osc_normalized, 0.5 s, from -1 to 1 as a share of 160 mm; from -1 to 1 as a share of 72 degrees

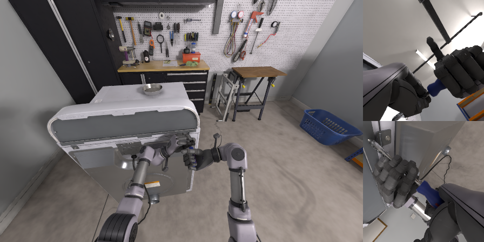R 553 4 927, -10 94 34, 8 34 -94, 17, tips 9 8 123, 22 43 70, 5 38 65, -11 37 63, -27 37 57. L 637 -57 904, 17 -98 -3, -1 3 -100, 0, tips 12 -42 123, 20 -45 124, 5 -48 124, -11 -45 121, -29 -54 109. Base. Head 0 40. Camera 242 0 1385, 76 0 -65, 0 -100 0

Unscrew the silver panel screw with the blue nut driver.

[0.066, -0.340, 0.257, 0.824, 0.146, -0.019, 0.62, 0.000, 0.000, 0.000, 0.001, -0.009, -0.021, 0.000, 0.000, 0.000, 0.005, -0.020, -0.048, 0.007, -0.021, -0.019, 0.000, 0.000, 0.000, 0.000, 0.000, 0.000, 1.00, 0.000, 0.000, 0.000, 0.000, 0.000, 0.000, 0.000, 0.000, 0.000, 0.000, 0.000, 0.000, 0.000, 0.000, 0.000, 0.000, 0.000, 0.000, 0.000, 0.000]
